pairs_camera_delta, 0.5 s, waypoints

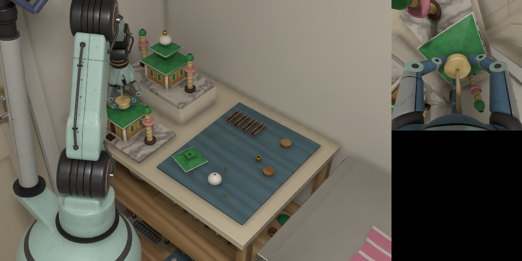R -243 -99 1663, -2 74 67, -98 -13 13, 48, tips 0 -31 147, 29 17 147, -28 16 147. Base. Camera 1180, 0 -74 -67

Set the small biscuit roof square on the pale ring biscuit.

position x=+35 y=-22 z=-57 rotation rx=+0.1 ry=+5.3 rz=+4.8 grip=+11 thumb thumb_x=+0 thumb_y=-5 thumb_z=+0 index index_x=+4 index_y=+3 index_z=+0 middle middle_x=-5 middle_y=+3 middle_z=+0 | base forward=+0 left=+0 turn_left=+0.0
